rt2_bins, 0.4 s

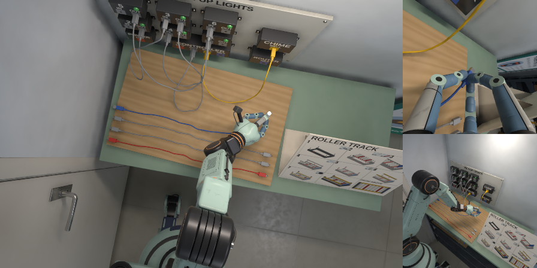R 526 -190 990, 64 -58 -50, -40 -81 42, 5, tips 0 -14 147, 3 2 141, -12 8 147. Base. Camera 347 27 2015, 8 -1 -100, 17 -98 2

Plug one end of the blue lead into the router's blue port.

0 179 128 122 126 125 183 255 128 128 128 129 129 128 127 128 128 128 128 128
